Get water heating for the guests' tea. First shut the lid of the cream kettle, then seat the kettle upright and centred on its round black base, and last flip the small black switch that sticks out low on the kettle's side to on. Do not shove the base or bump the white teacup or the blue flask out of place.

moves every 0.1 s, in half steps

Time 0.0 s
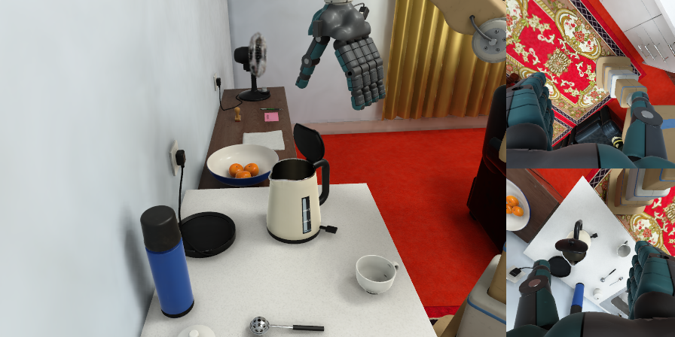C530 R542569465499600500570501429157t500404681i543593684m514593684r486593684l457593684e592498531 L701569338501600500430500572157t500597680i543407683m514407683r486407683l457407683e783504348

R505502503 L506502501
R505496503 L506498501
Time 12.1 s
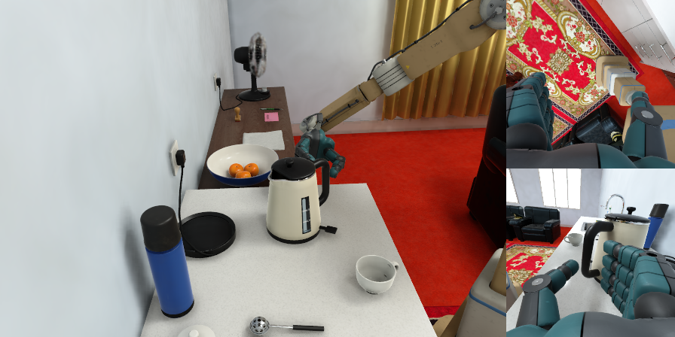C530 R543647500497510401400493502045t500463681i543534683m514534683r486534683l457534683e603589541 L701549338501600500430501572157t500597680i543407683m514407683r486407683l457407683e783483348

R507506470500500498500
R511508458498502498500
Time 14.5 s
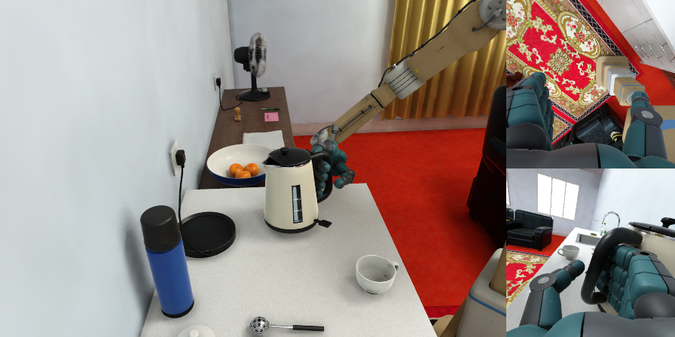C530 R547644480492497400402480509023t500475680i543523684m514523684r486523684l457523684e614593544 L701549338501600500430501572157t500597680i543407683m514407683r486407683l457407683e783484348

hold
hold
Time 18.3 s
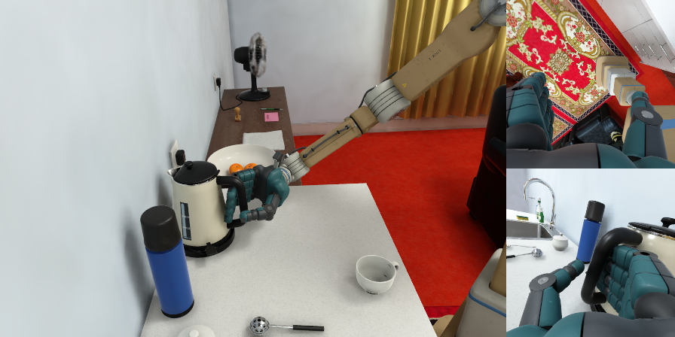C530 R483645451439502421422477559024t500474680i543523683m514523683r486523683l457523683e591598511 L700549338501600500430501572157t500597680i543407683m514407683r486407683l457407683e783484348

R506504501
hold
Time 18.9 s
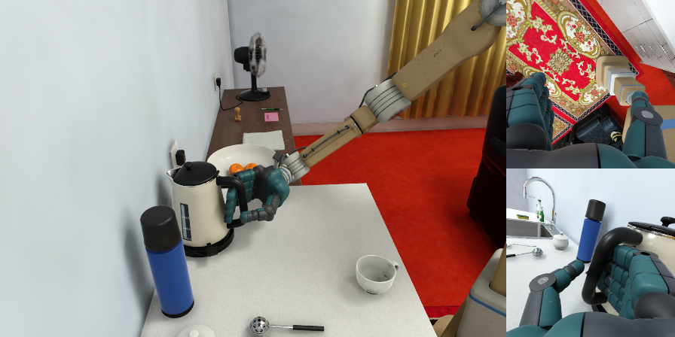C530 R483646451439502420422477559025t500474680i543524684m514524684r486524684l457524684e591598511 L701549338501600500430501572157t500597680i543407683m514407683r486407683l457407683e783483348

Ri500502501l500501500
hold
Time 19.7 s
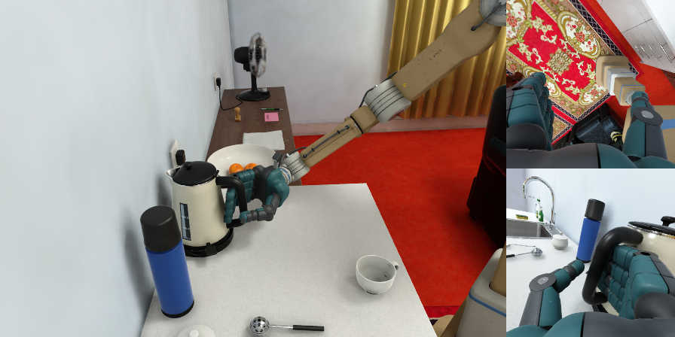C530 R483646451439502421423478559025t500474680i543525684m514525684r486525684l457525684e591599511 L701549338501600500430501572157t500597680i543407683m514407683r486407683l457407683e783484348

R506504497494512491500
R506504497494512489500t500494501i500505500m500504500r500504500l500504500
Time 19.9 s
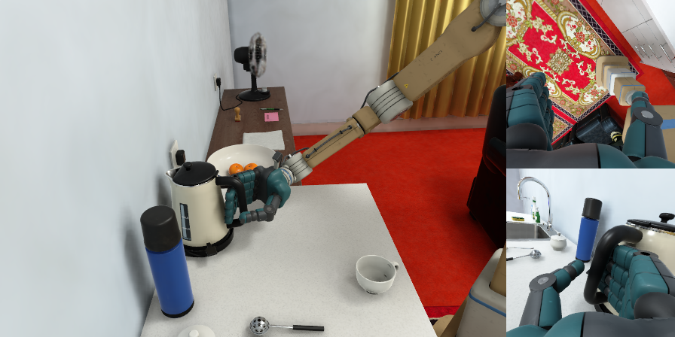C530 R483646450436503424424482563025t500474680i543525684m514525684r486525684l457525684e594600513 L701549338501600500430501572157t500597680i543407683m514407683r486407683l457407683e783484348

R508502497494508489500t500489501i500512500m500510500r500510500l500510500
R507502495494504489500t500489501i500513500
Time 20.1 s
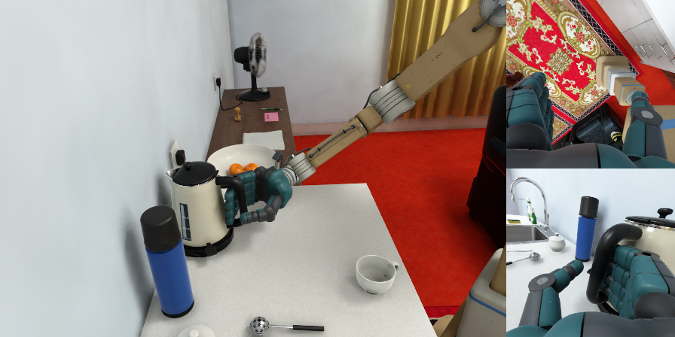C530 R483646450433504426426487566032t500471681i543528684m514528684r486528684l457528684e596601515 L701549338501600500430501572157t500597680i543407683m514407683r486407683l457407683e783483348

R508500497496500490500t500492500i500508500
R510500496499498492500i500502500
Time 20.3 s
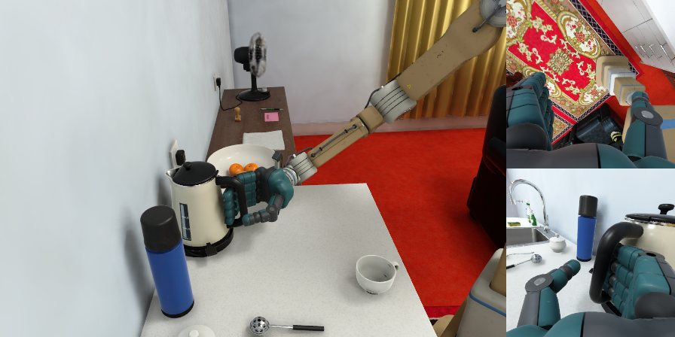C530 R484646449433506426426491566044t500465681i543534684m514534684r486534684l457534684e597601516 L701549338501600500430501572157t500597680i543407683m514407683r486407683l457407683e783483348

R512500498501496492500
R512500508501496492500l500500499
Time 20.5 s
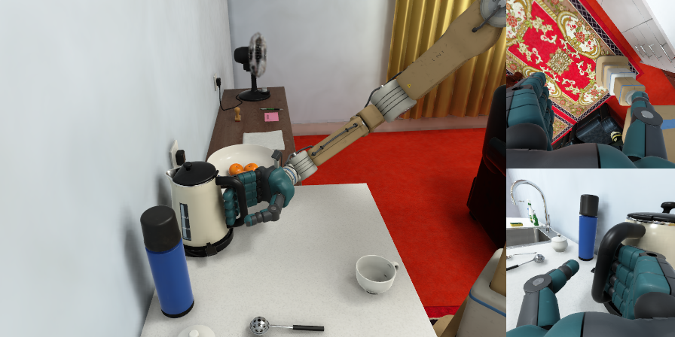C530 R484646449434508425425493565046t500463681i543535684m514535684r486535684l457535684e597600517 L701549338501600500430501572157t500597680i543407683m514407683r486407683l457407683e783483348

R513500526499498496500l500499499
R515500538
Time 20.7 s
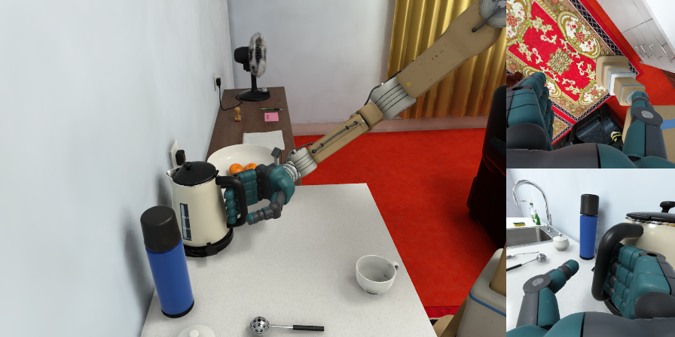C530 R485645451435509424424494564046t500463681i543535684m514535684r486535684l457535684e598600520 L701549337501600500430501572157t500597680i543407683m514407683r486407683l457407683e783483348

R517500542
R522500547
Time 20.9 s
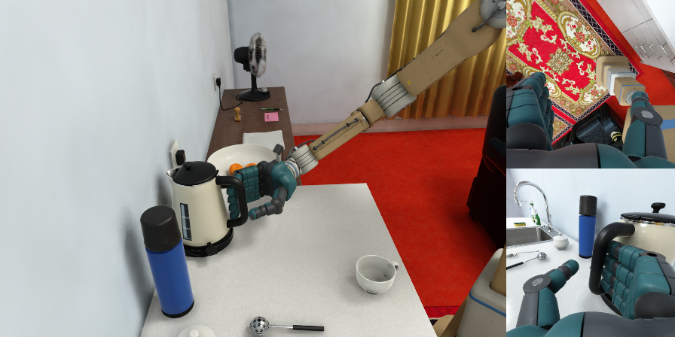C530 R487645455435509424424494564046t500463681i543535684m514535684r486535684l457535684e599599523 L701549338501600500430501572157t500597680i543407683m514407683r486407683l457407683e783483348

R533498551
R536494545
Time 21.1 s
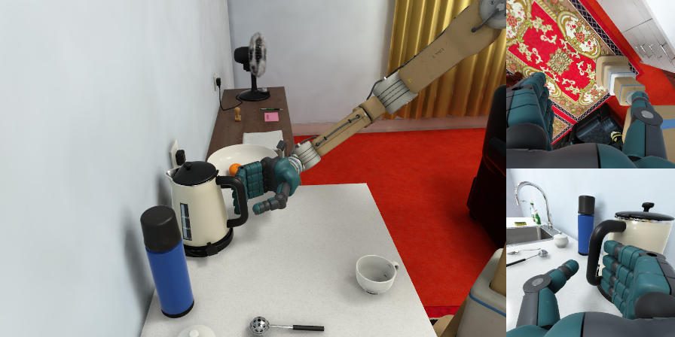C530 R490645461435509425424494565046t500463681i543535684m514535684r486535684l457535684e602598529 L701549338501600500430501572157t500597680i543407683m514407683r486407683l457407683e783483348

R530496532
R519498519
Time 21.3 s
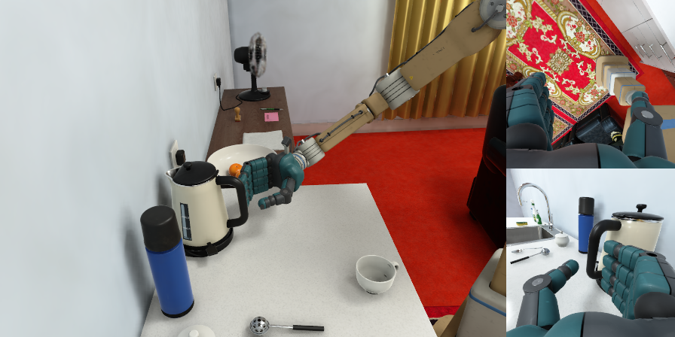C530 R493644465435509425424494565046t500463681i543535684m514535684r486535684l457535684e605597533 L701549338501600500430501572157t500597680i543407683m514407683r486407683l457407683e783483348

hold
hold
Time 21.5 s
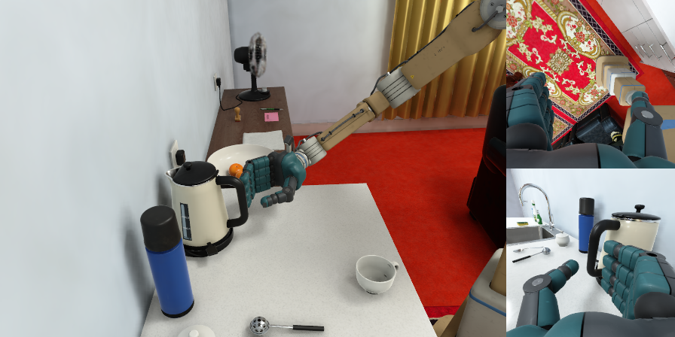C530 R494644466435509424424494565046t500463681i543535684m514535684r486535684l457535684e606596534 L701549338501600500430501572157t500597680i543407683m514407683r486407683l457407683e783483348

R502500500
hold
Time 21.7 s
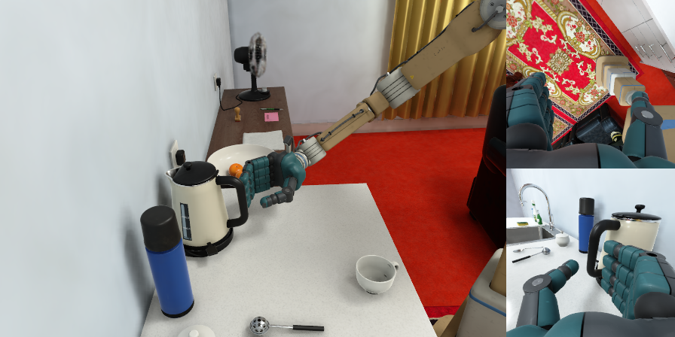C530 R494644466435509424424495565046t500463681i543535684m514535684r486535684l457535684e606596534 L701549337501600500430501572157t500597680i543407683m514407683r486407683l457407683e783483349

hold
hold
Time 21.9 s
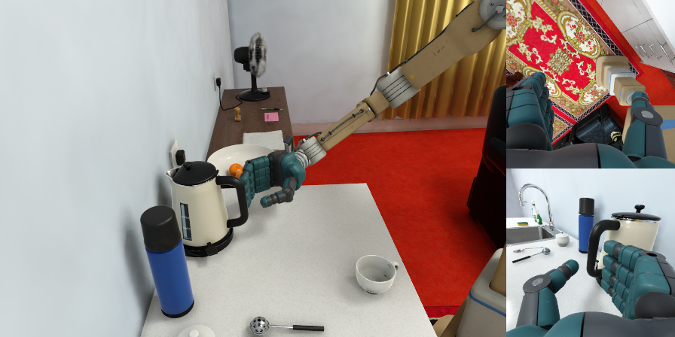C530 R494644466435509424424495565046t500463681i543535684m514535684r486535684l457535684e606596534 L701549338501600500430501572157t500597680i543407683m514407683r486407683l457407683e783483349

hold
hold
R504500499
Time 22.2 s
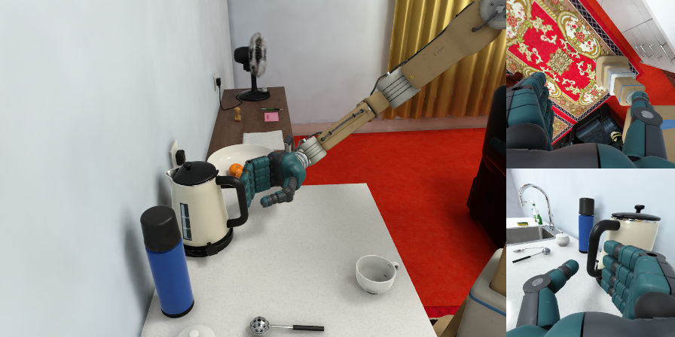C530 R494644466435509424424494565046t500463681i543535684m514535684r486535684l457535684e606596534 L701549338501600500430501572157t500597680i543407683m514407683r486407683l457407683e783483349

hold
hold
R516498499500498502500t500498500i500501500m500501500r500501500l500501500
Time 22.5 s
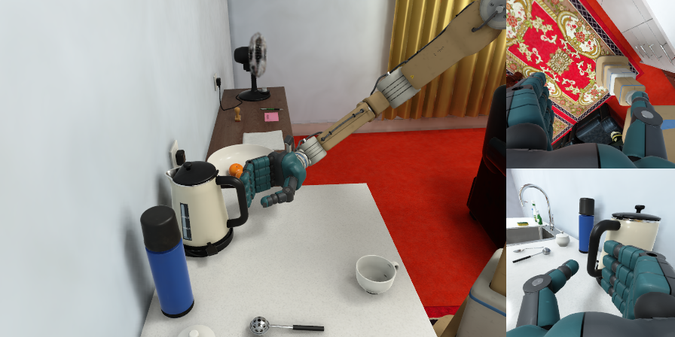C530 R495644466435509424424494565046t500463681i543535684m514535684r486535684l457535684e606596534 L701549338501600500430501572157t500597680i543407683m514407683r486407683l457407683e783483348

R534496496502496502500i500502500m500502500r500502500l500502500
R553494487502494502500t500495500i500505500m500505500r500505500l500505500
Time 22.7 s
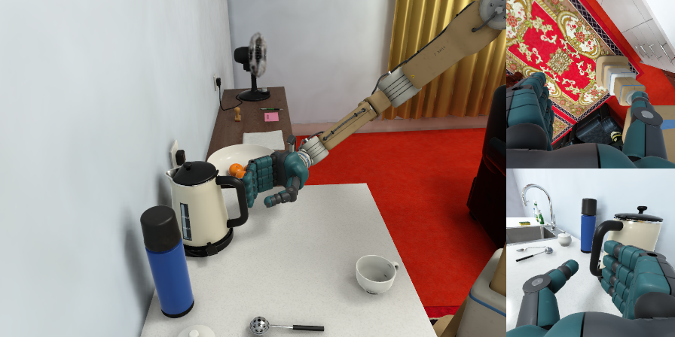C530 R498644466436509424423494564048t500462681i543535684m514535684r486535684l457535684e608596536 L701549338501600500430501572157t500597680i543407683m514407683r486407683l457407683e783483348

R562488473t500498500i500502500m500502500r500502500l500502500
R555484452500502498500t500493500i500506500m500506500r500506500l500506500
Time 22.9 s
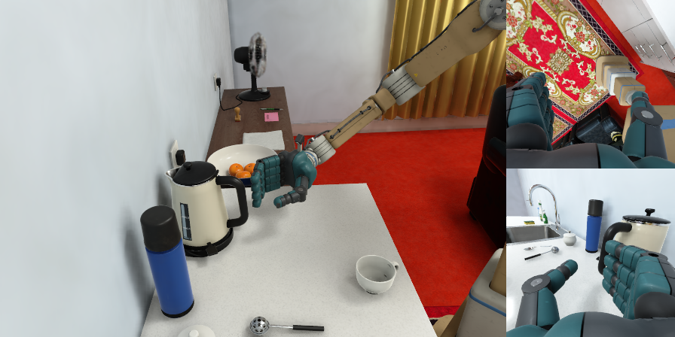C530 R503643464437509423422493562051t500461681i543537684m514537684r486537684l457537684e613596540 L701549338501600500430501572157t500597680i543407683m514407683r486407683l457407683e783483348

R539482433499508494500t500498500i500501500m500501500r500501500l500501500
R515484422498514490500t500493500i500506500m500506500r500506500l500506500
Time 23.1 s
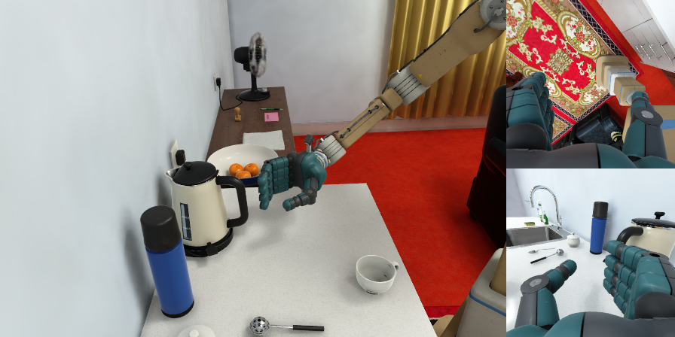C530 R509640456435510425424495565056t500458681i543540684m514540684r486540684l457540684e617597540 L701549338501600500430501572157t500597680i543407683m514407683r486407683l457407683e783483349

R495486422498518488500t500498500i500501500m500501500r500501500l500501500
R482490420499520484500t500493500i500507500m500507500r500507500l500507500
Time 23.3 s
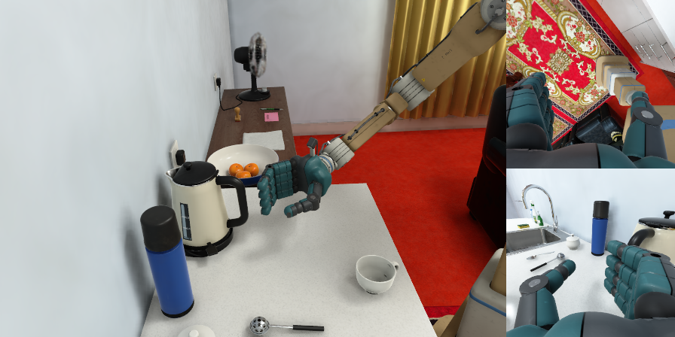C530 R508639447430513430429499571060t500456681i543542684m514542684r486542684l457542684e618601536 L701550338501600500430501572157t500597680i543407683m514407683r486407683l457407683e783482349

R475496423503520479500t500498500i500501500m500501500r500501500l500501500
R473500423505518479500t500493500i500507500m500507500r500507500l500507500
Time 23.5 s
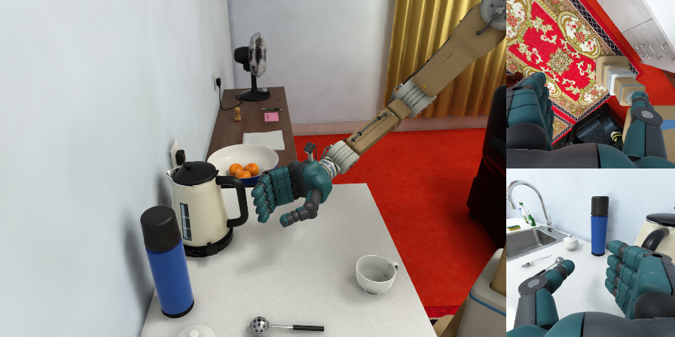C530 R505639440427517434434502575064t500454681i543544684m514544684r486544684l457544684e616605529 L701550337501600500430501572157t500597680i543407683m514407683r486407683l457407683e783482349

R475502425507516479500t500497500i500501500m500501500r500501500l500501500
R475508425510512476500t500492500i500507500m500507500r500507500l500507500
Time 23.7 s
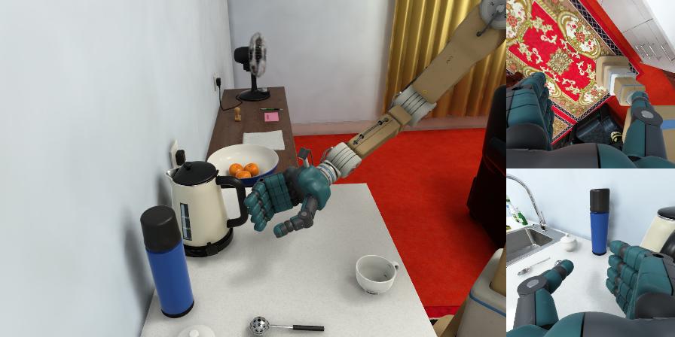C530 R501639430423527441441507580069t500452681i543546684m514546684r486546684l457546684e614608521 L701550337501600500430501572157t500597680i543407683m514407683r486407683l457407683e783483348

R473510423512510476500t500497500i500501500m500501500r500501500l500501500
R470516428516508475500t500493500i500507500m500507500r500507500l500507500
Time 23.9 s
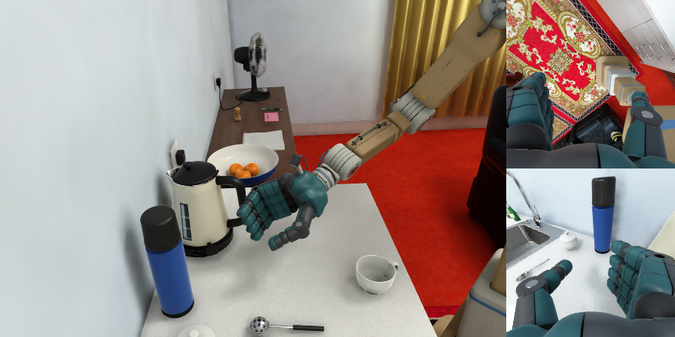C530 R498640421424536446445508583074t500449681i543549684m514549684r486549684l457549684e609610511 L701549337501600500430501572157t500597680i543407683m514407683r486407683l457407683e783483348

R462518431520508474500t500497500i500502500m500502500r500502500l500502500
R452520441527508477500t500492500i500507500m500507500r500507500l500507500
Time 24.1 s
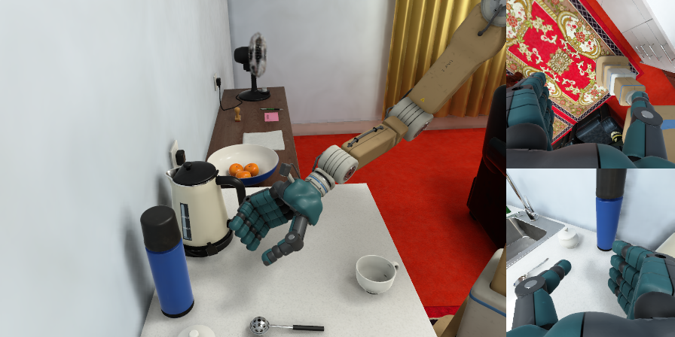C530 R493643413427547451448507585079t500447681i543551684m514551684r486551684l457551684e603609501 L701550337501600500430501572157t500597680i543407683m514407683r486407683l457407683e783483348

R440522455531508479500t500497500i500502500m500502500r500502500l500502500
R435522485532506485500t500492500i500507500m500507500r500507500l500507500 L507502503
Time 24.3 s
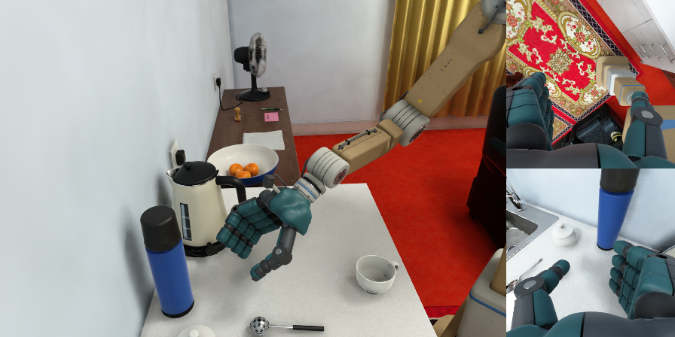C530 R487645407429558460451501587084t500444681i543553684m514553684r486553684l457553684e595606489 L701550337501600500430501572157t500597680i543407683m514407683r486407683l457407683e783483348

R431518510531506491500t500489500i500511500m500511500r500511500l500511500
R435516533528508495500t500485500i500515500m500515500r500515500l500515500
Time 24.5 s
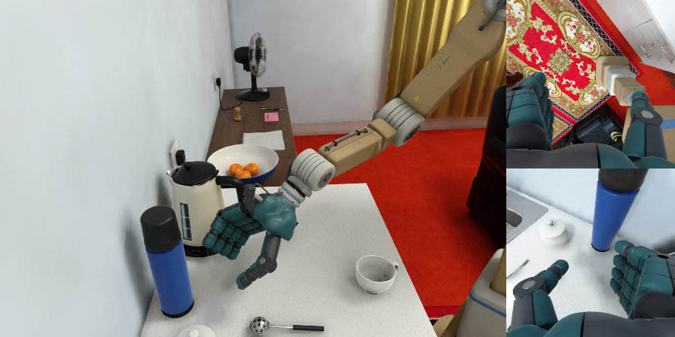C530 R479648408431566468453493588091t500440681i543558684m514558684r486558684l457558684e589601482 L701550337501600500430501572157t500597680i543407683m514407683r486407683l457407683e783483348

R444512542522506498500
R462508537516504499500
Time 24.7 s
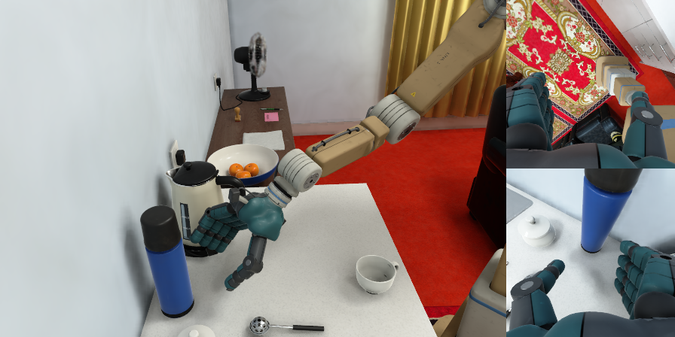C530 R472649412432569476455486588108t500433681i543566684m514566684r486566684l457566684e584597478 L701549337501600500430501572157t500597680i543407683m514407683r486407683l457407683e783484348

R476504526510504500500
R489502516
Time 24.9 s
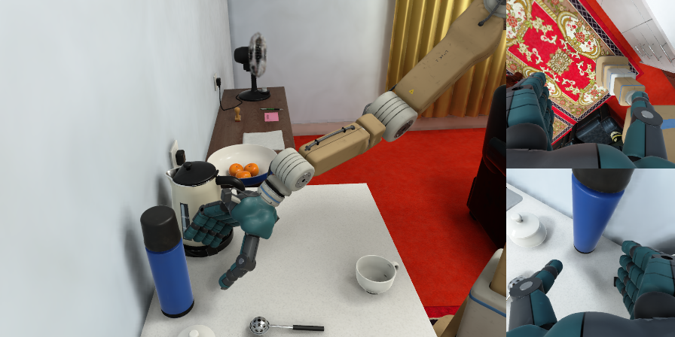C530 R469650415432570479455482588113t500430681i543568684m514568684r486568684l457568684e582595476 L701549337501600500430501572157t500597680i543407683m514407683r486407683l457407683e783484348

R499502506
R502500502500500502500
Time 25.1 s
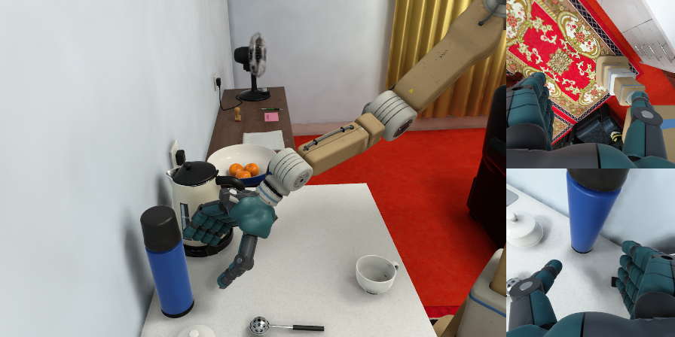C530 R469650415431570480456482588114t500429681i543569684m514569684r486569684l457569684e582595476 L701549337501600500430501572157t500597680i543407683m514407683r486407683l457407683e783483348

hold
R502502502
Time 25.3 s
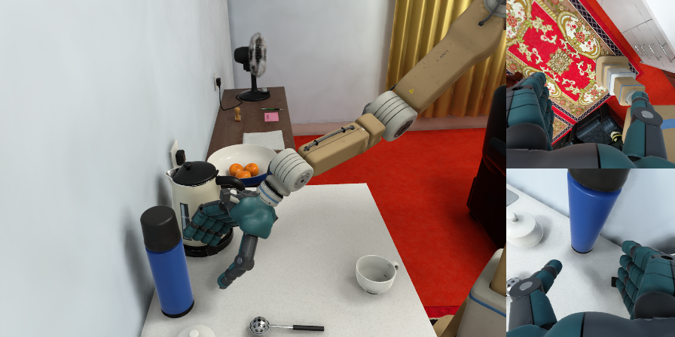C530 R469650415431570480456481588114t500429681i543569684m514569684r486569684l457569684e582595476 L701549337501600500430501572157t500597680i543407683m514407683r486407683l457407683e783483348

R497512505
R493522507
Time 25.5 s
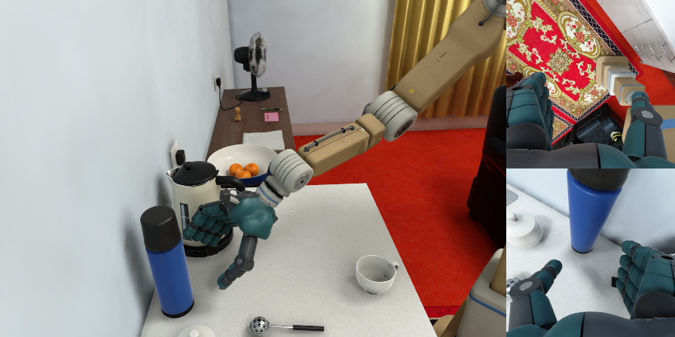C530 R468651415431570480456481588114t500429681i543569684m514569684r486569684l457569684e582595476 L701549337501600500430501572157t500597680i543407683m514407683r486407683l457407683e783483348

R493524507
R497524507
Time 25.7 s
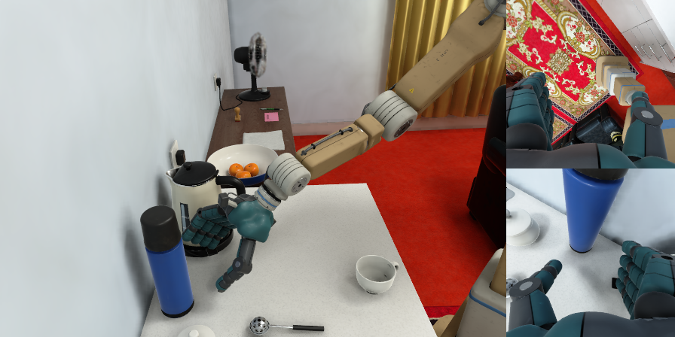C530 R467653416431570480456482588114t500429681i543569684m514569684r486569684l457569684e581594475 L701549337501600500430501572157t500597680i543407683m514407683r486407683l457407683e783483348

R501524506
R503522504
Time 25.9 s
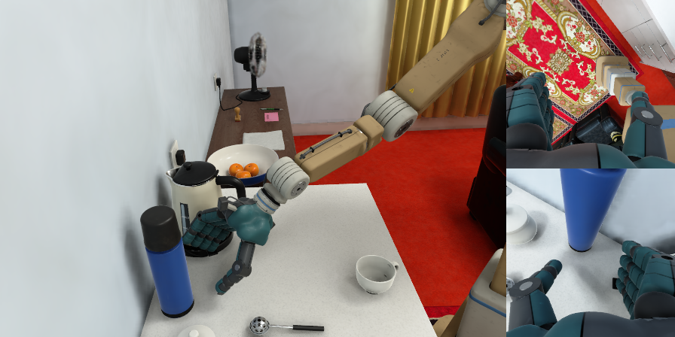C530 R467655416431569480456481588114t500429681i543569684m514569684r486569684l457569684e581594474 L701549337501600500430501572157t500597680i543407683m514407683r486407683l457407683e783483348

R503526504
R501526504
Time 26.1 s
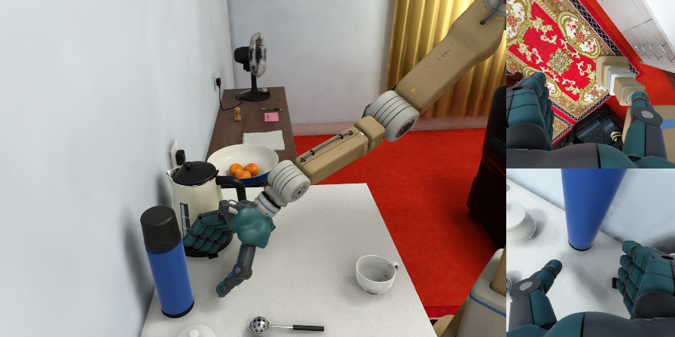C530 R467657416431569480456480588115t500429681i543569684m514569684r486569684l457569684e581594473 L701549337501600500430500572157t500597680i543407683m514407683r486407683l457407683e783483348

hold
Rl500499500
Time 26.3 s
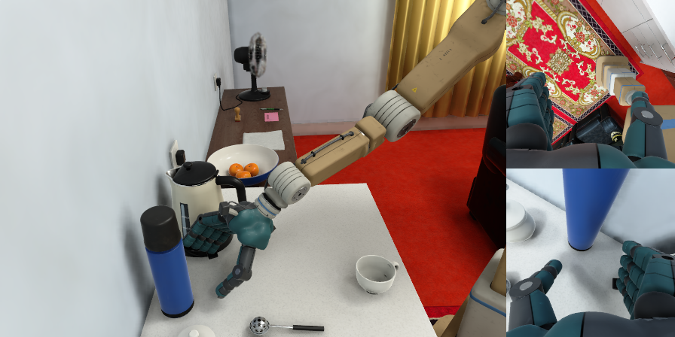C530 R467658416430569481456479587115t500429681i543569684m514569684r486569684l457569684e581593472 L702550337501600500430500572157t500597680i543407683m514407683r486407683l457407683e783483348

hold
hold
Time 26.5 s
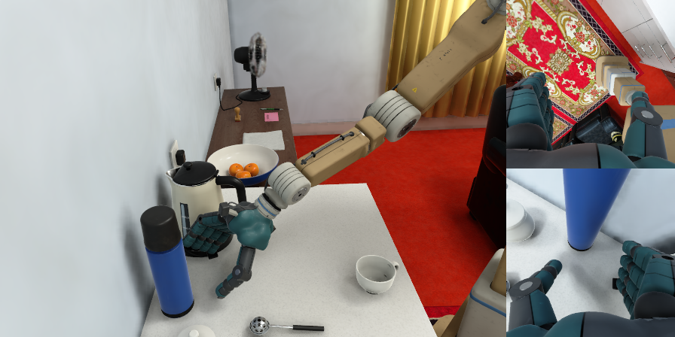C530 R467658416430569482456479587115t500429681i543569684m514569684r486569684l457569684e581593471 L702550337501600500430500572157t500597680i543407683m514407683r486407683l457407683e783483349

R503504506t500493500i500505500m500505500r500505500l500506500
R503490506l500507500
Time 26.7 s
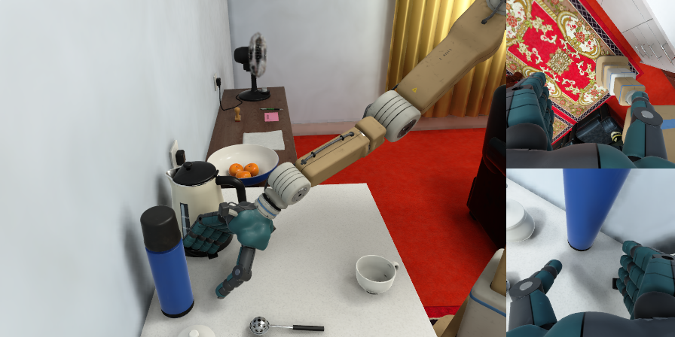C530 R467658416430569482456479587116t500428681i543570684m514570684r486570684l457570684e581593472 L701550337501600500430500572157t500597680i543407683m514407683r486407683l457407683e783483349

R507470505l500507500
R514452500i500503500m500503500r500503500
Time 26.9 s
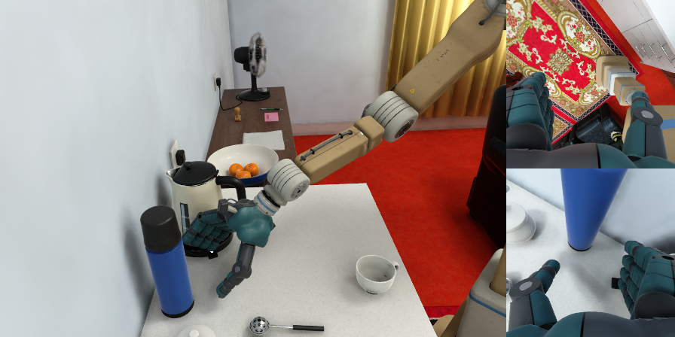C530 R467655416431570481456481588124t500424681i543574684m514574684r486574684l457574684e582594474 L700550337501600500430501572157t500597680i543407683m514407683r486407683l457407683e783483348

R530452495t500492500i500507500m500507500r500507500l500507500
R545460490t500487499i500511500m500511500r500511500l500511500
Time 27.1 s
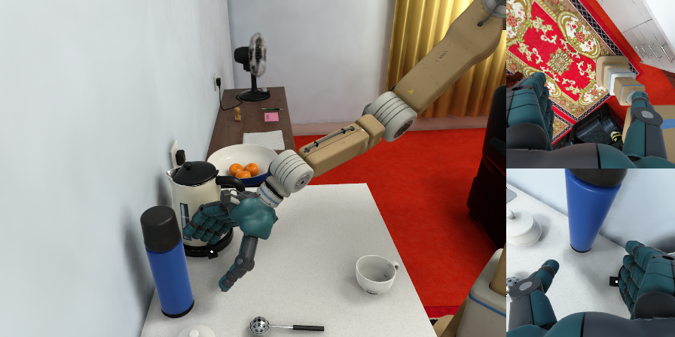C530 R470650416431570480456481588129t500422681i543576684m514576684r486576684l457576684e583596478 L701549338501600500430501572157t500597680i543407683m514407683r486407683l457407683e783484348

R553468487t500483500i500516500m500516500r500516500l500516500
R554474485t500486500i500509501m500509501r500509501l500509501
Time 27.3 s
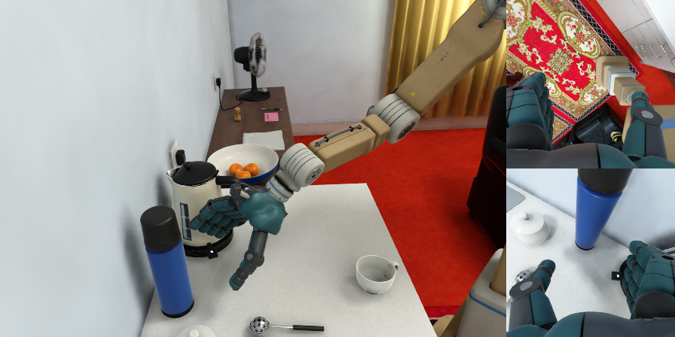C530 R476646414431569480456481588147t500413681i543585684m514585684r486585684l457585684e586599480 L701549337501600500430501572157t500597680i543407683m514407683r486407683l457407683e783484348

R554478485i500506500m500506500r500506500l500506500
R555478487t500496499i500504499m500504499r500504499l500504499
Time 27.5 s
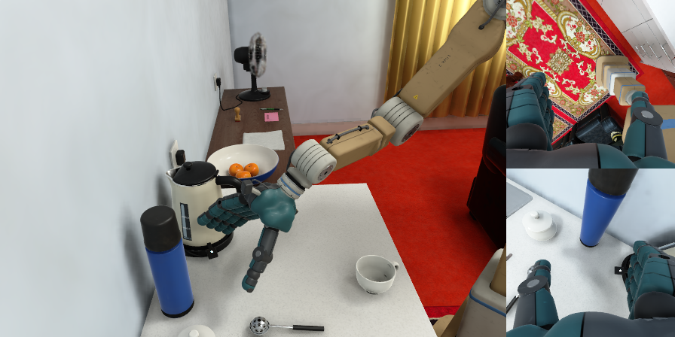C530 R482643412431569480456481588157t500405681i543590684m514590684r486590684l457590684e589602481 L701549337501600500430501572157t500597680i543407683m514407683r486407683l457407683e783483348

R553476487i500503499m500503499r500503499l500503499
R551478487
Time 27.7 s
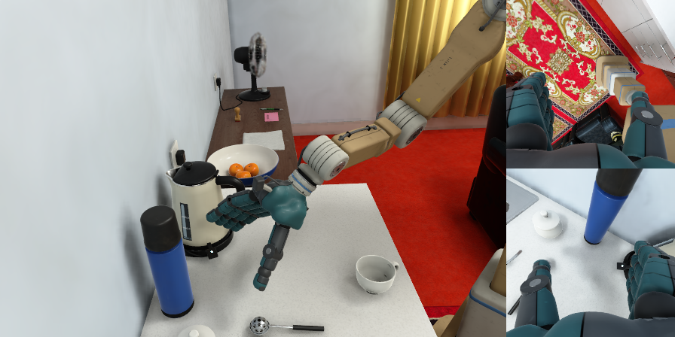C530 R487640411431569480456481588157t500404681i543592684m514592684r486592684l457592684e592604482 L701549337501600500430501572157t500597680i543407683m514407683r486407683l457407683e783483348

R541484489
R527490493
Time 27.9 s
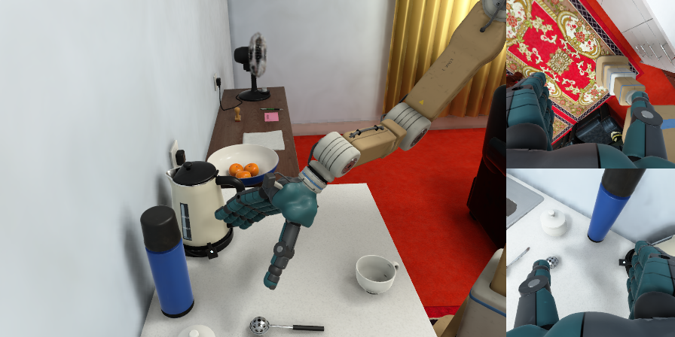C530 R492638410431569480456481588157t500404680i543593683m514593683r486593683l457593683e595606482 L701549337501600500430501572157t500597680i543407683m514407683r486407683l457407683e783483348

R514496498
hold
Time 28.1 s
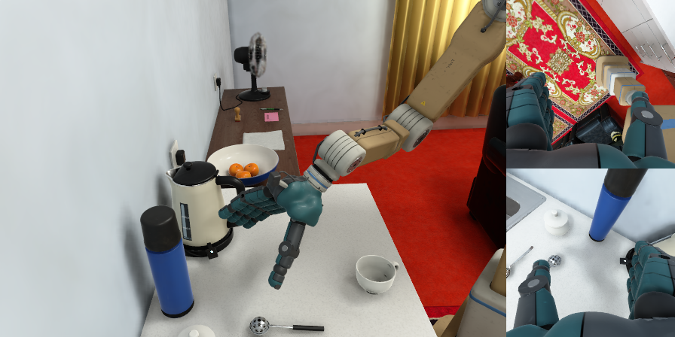C530 R494637409431569480456481588157t500404680i543593683m514593683r486593683l457593683e596606482 L701549337501600500430501572157t500597680i543407683m514407683r486407683l457407683e783483348

hold
hold
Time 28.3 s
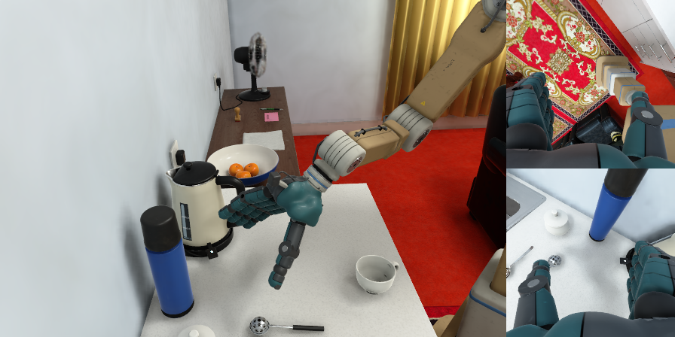C530 R494637409431569480456481588157t500404680i543593683m514593683r486593683l457593683e596606482 L701550337501600500430500572157t500597680i543407683m514407683r486407683l457407683e783483348

hold
R501502504
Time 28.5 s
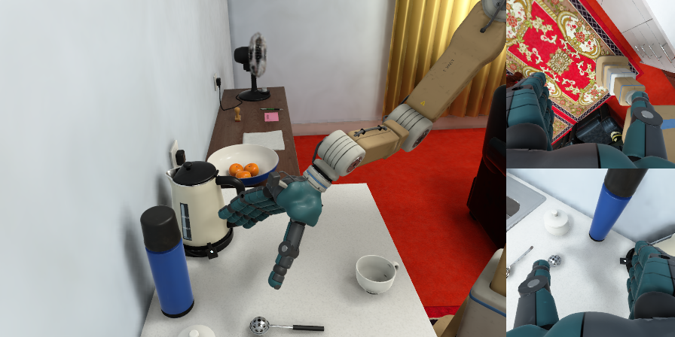C530 R494637409431569480456481588157t500404680i543593683m514593683r486593683l457593683e595606482 L701549337501600500430501572157t500597680i543407683m514407683r486407683l457407683e783483348

hold
hold
